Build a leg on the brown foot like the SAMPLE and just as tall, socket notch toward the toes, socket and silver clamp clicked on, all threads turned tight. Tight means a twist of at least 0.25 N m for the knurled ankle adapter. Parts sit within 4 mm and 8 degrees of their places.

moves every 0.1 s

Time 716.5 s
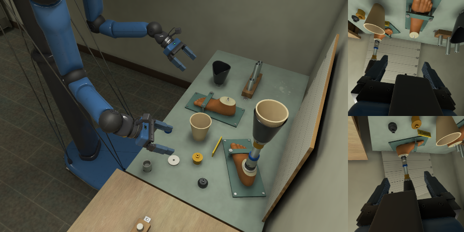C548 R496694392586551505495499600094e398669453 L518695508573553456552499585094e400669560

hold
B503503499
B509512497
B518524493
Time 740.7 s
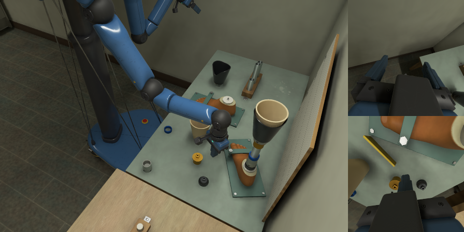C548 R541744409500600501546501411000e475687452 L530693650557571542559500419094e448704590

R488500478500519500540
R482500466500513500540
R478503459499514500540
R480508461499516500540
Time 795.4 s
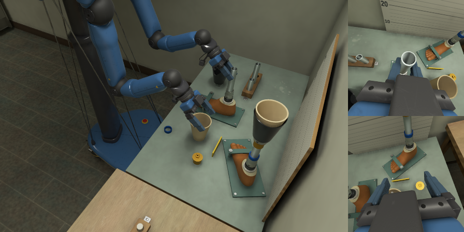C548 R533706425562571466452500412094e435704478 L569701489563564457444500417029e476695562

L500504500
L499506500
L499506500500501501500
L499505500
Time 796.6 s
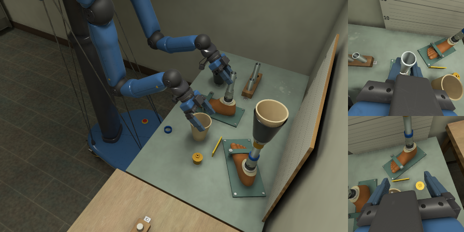C548 R533706425562570466452500412094e435704478 L569707489563564457444500417029e474696563

R492505505500501500466 L499500500500500501521
R483511512500503499500 L498499501
R474516520499505498500 L491492505
R467519525498506498500 L483483512
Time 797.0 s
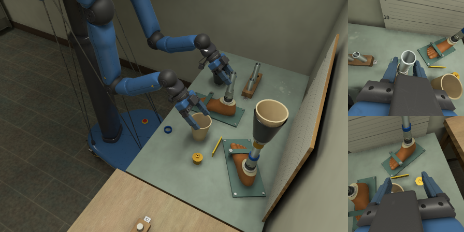C548 R527711430562570463448501414074e425704483 L567705490563565457444500417050e473696564

R464520528498506498500 L478479521500498500500
R464520529499505497500 L478479530501496501540
R464521529499505498500 L482486541501495502540
R465524529499505499500 L488494551501493502530
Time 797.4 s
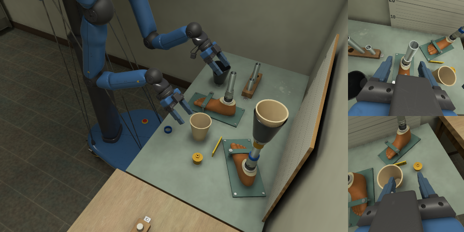C548 R510720442560567456441500419060e400699490 L558697503564566460447500415079e467700570

R468526528499504499500 L494502556502492502500
R469529527499503499500 L499508557502492502500
R471533525 L502513556501492502500
R474536524500501499500 L504515555501491502500
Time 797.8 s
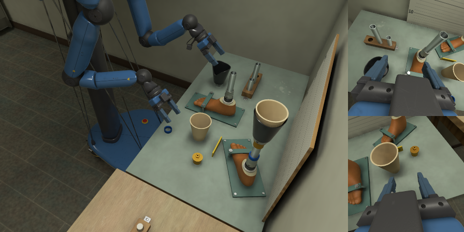C548 R497733454559565453438500422060e382691480 L556700527566568469458500409094e459703580

R478537520 L504514552501492502500
R483536515500501500500 L503512547501493502500
R491528509 L501508536501495501500
R497517504 L500504523501497500500
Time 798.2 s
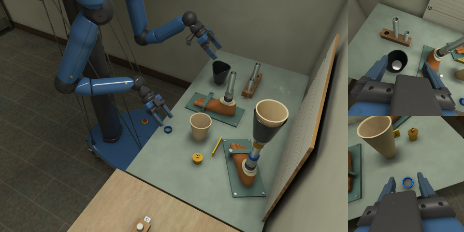C548 R489747461559564452437500422060e381689466 L557705547567570476467499406094e453704585

R499508501 L500502511
hold
hold
hold
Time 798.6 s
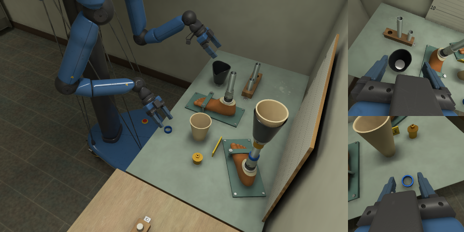C548 R489749461559565452437500422060e381689466 L557706550567570477468500405094e452704586

R503508498
R505517496
R506521495
R506520495
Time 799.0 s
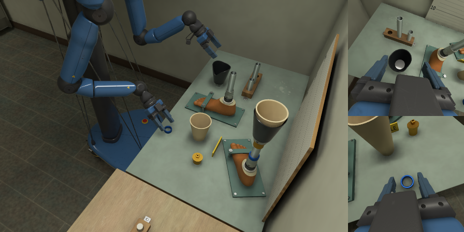C548 R491755459559565452437500422060e383691470 L557706550567570477468500405094e452704586

R504515497
R502509498500500499500
hold
hold
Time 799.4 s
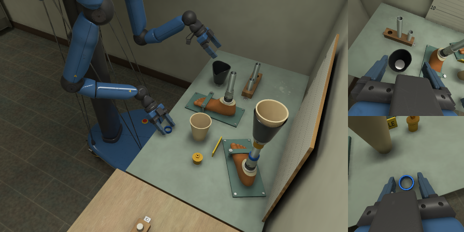C548 R492760458560564452437500422060e385692472 L557706550567570477468500405094e452704586

hold
R500500500500500500460
R500500500500500500460
R500500500500500500460
hold
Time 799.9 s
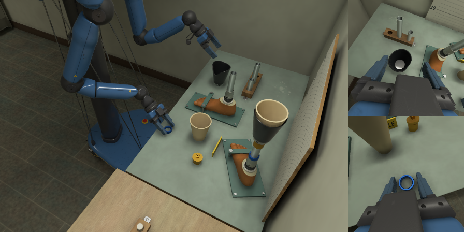C548 R492760458560564452437500422047e385692472 L557706550567570477468500405094e452704586

R500499500500500500460
R500499500500500500460
hold
hold
R500494501
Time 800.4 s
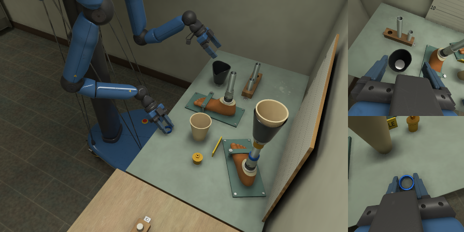C548 R492760458560564452437500422040e385692472 L557706550567570477468500405094e452704586

R501483501
R508472503500498500500
R518463506500496500500
R526459509500495500500
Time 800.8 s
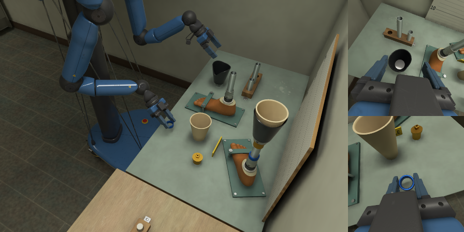C548 R496749460561564454439500421040e384692472 L557706550567570477468500405094e452704586

R531460511500495500500
R534461512500496500500
R534462512500496500500
R534462512500496500500
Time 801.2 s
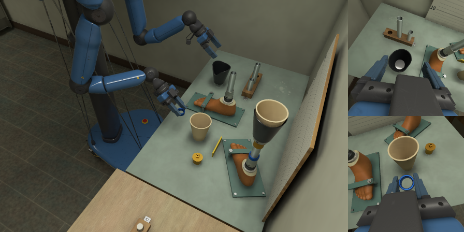C548 R510732465564565458445500417040e394697474 L557706550567570477468500405094e452704586

R534462512500496500500
R533462512500496500500
R533461512500495499500
R534461512500495499500
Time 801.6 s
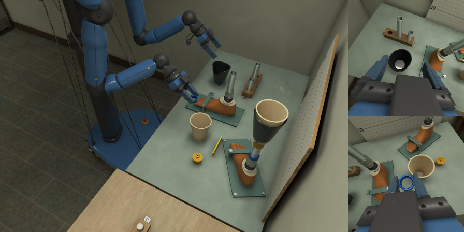C548 R525715470567564463451501413040e411702477 L557706550567570477468500405094e452704586

R534462512500495500500
R535463513500494500500
R536464513500493500500
R537466514500492499500
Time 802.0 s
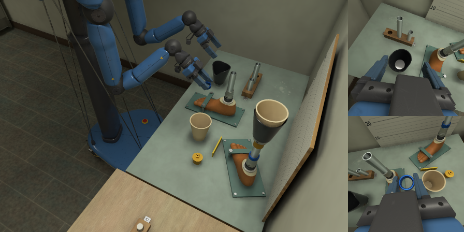C548 R540699476570564469459501409040e433704482 L557706550567570477468500405094e452704586

R539468516500491499500
R541473517500489500500
R544478519500487500500
R542487519500485500500
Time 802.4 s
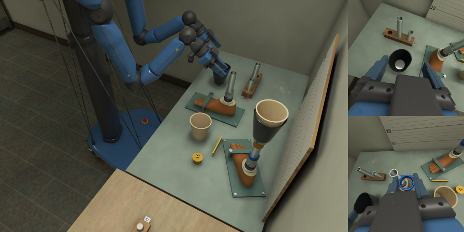C548 R558687484574564480474500403040e455700485 L557706550567570477468500405094e452704586

R537497517500485500500
R526504512500488499500
R512509506500493499500
R503509502500496500500
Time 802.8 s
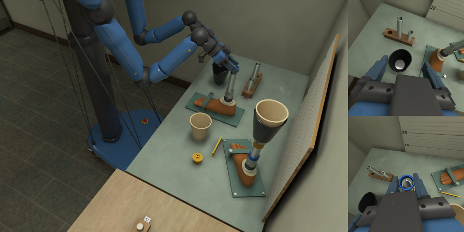C548 R570688489577564493491500400040e462698485 L557706550567570477468500405094e452704586

hold
R499501500
hold
hold
R499501501
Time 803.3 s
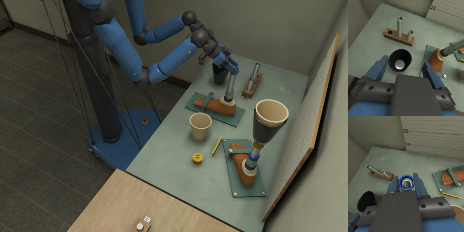C548 R570689489576564494493500400040e461698485 L557706550567570477468500405094e452704586

R499503502501500500500
R499504502
R499505501
R499505500
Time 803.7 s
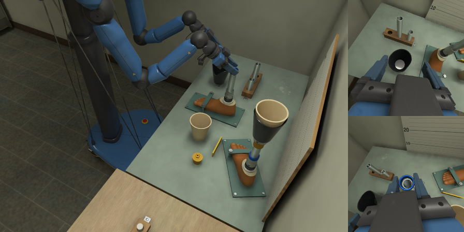C548 R570691490576564495493501400040e460699485 L557706550567570477468500405094e452704586

R500505500
R500505500
R500505500
R500505500
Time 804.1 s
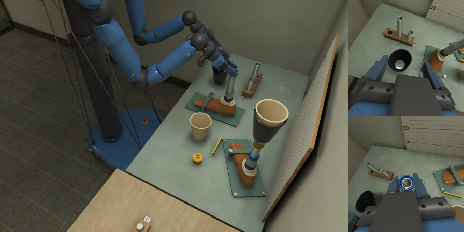C548 R570693490576564495493501400040e459699485 L557706550567570477468500405094e452704586

hold
R499501500
hold
R500500500
hold
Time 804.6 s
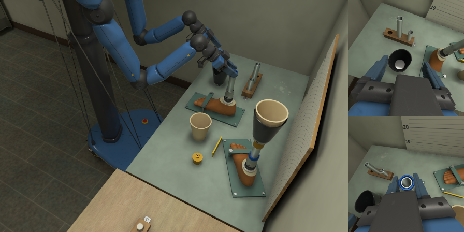C548 R570694490576564495493501400040e458699485 L557706550567570477468500405094e452704586

R500507500
R500518500
R500530500
R500537500
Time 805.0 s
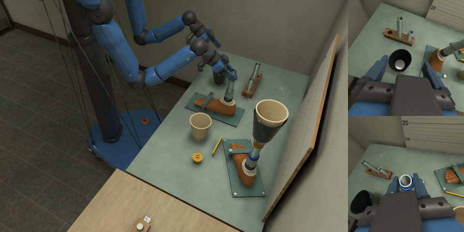C548 R570702490576564495493501400040e455700484 L557706550567570477468500405094e452704586

R499538500
R499534500
R499525501
R500514501
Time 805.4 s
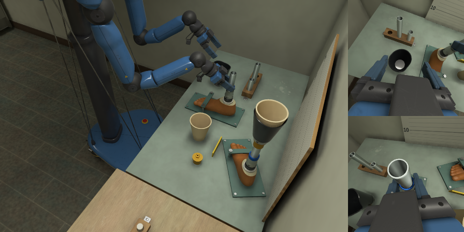C548 R570716490577564495493501400040e449702484 L557706550567570477468500405094e452704586

R500506500
hold
hold
R499500500500500500520
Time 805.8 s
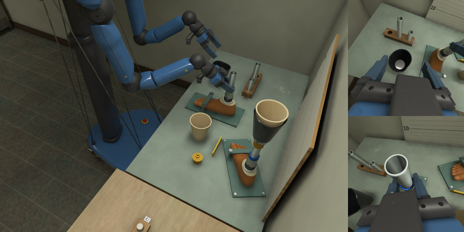C548 R570718490577564495493501400040e449702484 L557706550567570477468500405094e452704586

hold
R500500500
hold
hold
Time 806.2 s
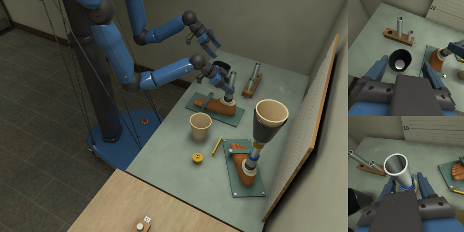C548 R570718490577564495493501400060e449702484 L557706550567570477468500405094e452704586

hold
R498497500
R490491501
R481485501
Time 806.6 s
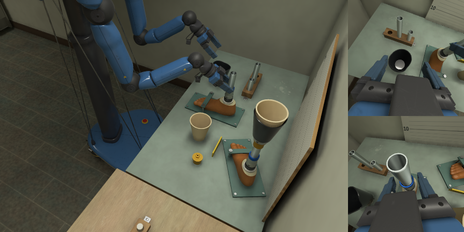C548 R567715490577564495493501400060e447702483 L557706550567570477468500405094e452704586

R473481499
R469482493500500501511
R467490481
R466498469500499501500
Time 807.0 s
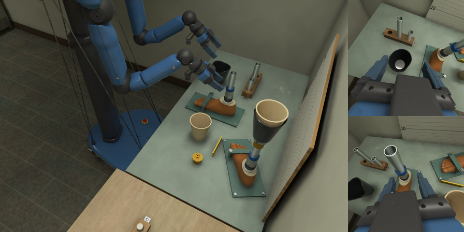C548 R553709485576565495493501400060e438704482 L557706550567570477468500405094e452704586

R467502460500499501500
R469503457500499502500
R472505456500499502500
R475506455500499501500
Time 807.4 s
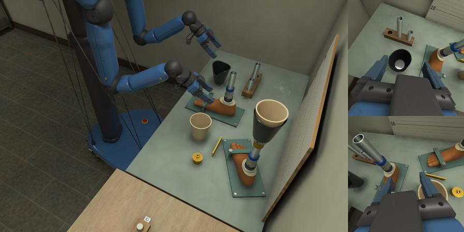C548 R540711466575567497495501400071e426704482 L557706550567570477468500405094e452704586

R477507454500499501500
R478508453499499501500
R479510452499499502500
R481512453
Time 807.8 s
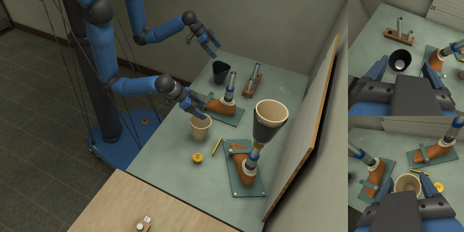C548 R531715445573568499497501400071e424704484 L557706550567570477468500405094e452704586

R484515453500499502500
R485518453
R486523455499499501500
R488529459499499502500
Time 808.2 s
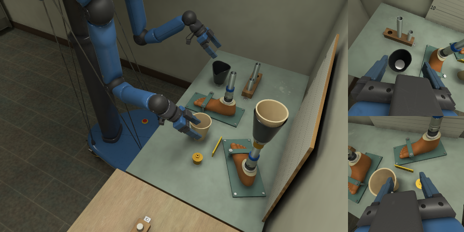C548 R524724425572569500500501400071e429704482 L557706550567570477468500405094e452704586

R490536466
R493542473500499501500
R498544483499499501500
R502540491499500501500
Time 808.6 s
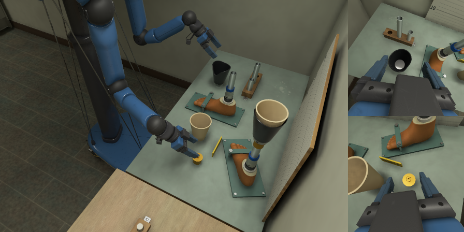C548 R523742415571570501501500400071e432704478 L557706550567570477468500405094e452704586

R504530497
R504517499
R502507500500500501500
hold
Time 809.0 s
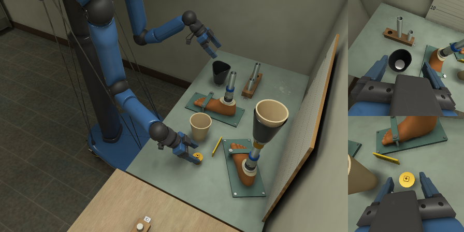C548 R524749414571571501501500400071e433704476 L557706550567570477468500405094e452704586

R500500501
hold
R501503501
R504513500
R508521500
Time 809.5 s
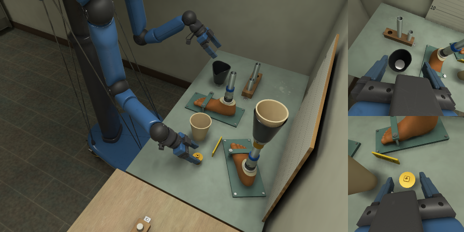C548 R525751414571571501501500400071e434704476 L557706550567570477468500405094e452704586

R508519500
R505513500
R502506500
hold
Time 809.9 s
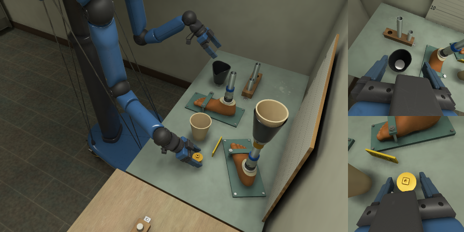C548 R527758414571571501501500400071e435704474 L557706550567570477468500405094e452704586

hold
R500500500500500500460
R500500500500500500460
R500500500500500500460
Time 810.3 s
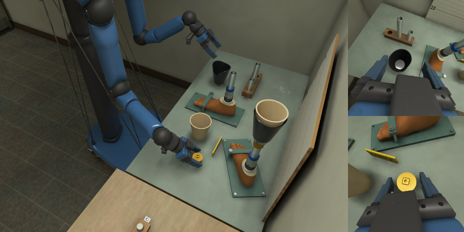C548 R527758414571571501501500400065e435704474 L557706550567570477468500405094e452704586

R499500500500500500460
R499499500500500500460
R500499500500500500490
R501497500500500500490
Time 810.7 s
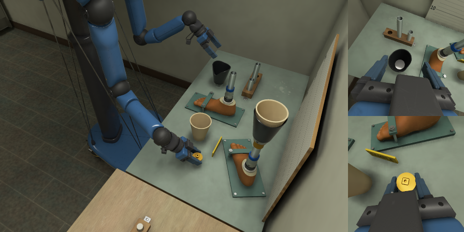C548 R527758414571571501501500400047e435704474 L557706550567570477468500405094e452704586

R501486500500500500490
R503473502
R509462507
R515454511
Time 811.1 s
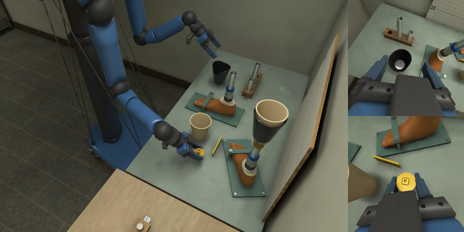C548 R529747416570571501501500400047e435704475 L557706550567570477468500405094e452704586

R519452515
R521453518
R521455521
R520456524
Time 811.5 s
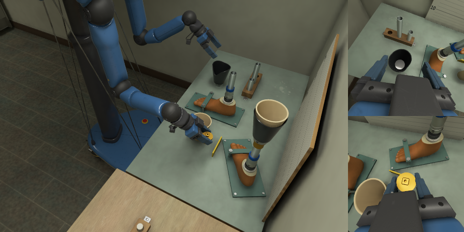C548 R538727423570571501501500400047e438703474 L557706550567570477468500405094e452704586

R519457526
R519458529
R519459531
R518461533
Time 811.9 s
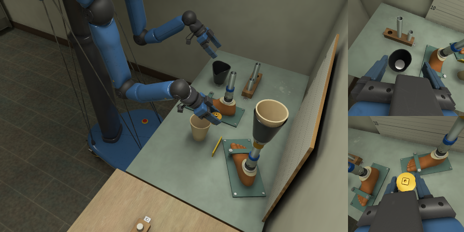C548 R546708436570571501501500400047e444703473 L557706550567570477468500405094e452704586

R518464535
R518467538
R518469540
R518471542
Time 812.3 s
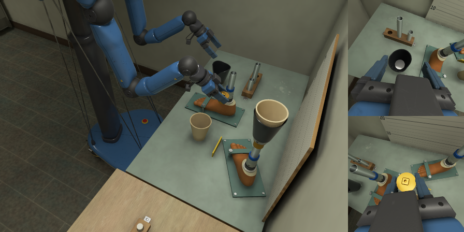C548 R554694452570571501501500400047e453701473 L557706550567570477468500405094e452704586

R518476545
R519480547
R520485547
R521490547
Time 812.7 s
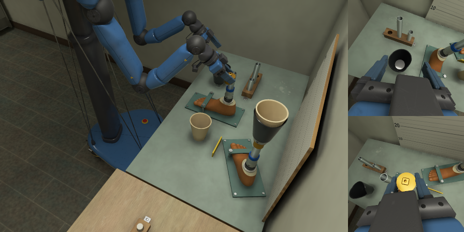C548 R562685473570571501501500400047e463698478 L557706550567570477468500405094e452704586

R520496545
R518501540
R512506526
R506508512
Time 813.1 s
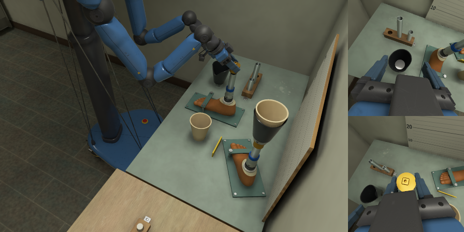C548 R570685489570571501501500400047e468695484 L557706550567570477468500405094e452704586

R501505504
hold
hold
hold
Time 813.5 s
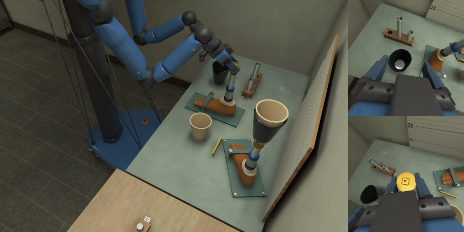C548 R570687490571571501501500400047e467696484 L557706550567570477468500405094e452704586

R500500499
R500502499500500499500
R500504499
R500505500
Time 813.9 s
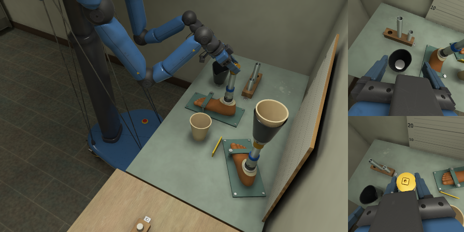C548 R570688490571570501501500400047e466696484 L557706550567570477468500405094e452704586

R500505500
R500505500
R500504500
R500504500
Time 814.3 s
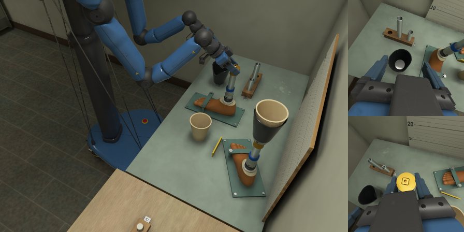C548 R570690490571570501501500400047e465697484 L557706550567570477468500405094e452704586

R499505500
R499505500
R500504500
R500504500
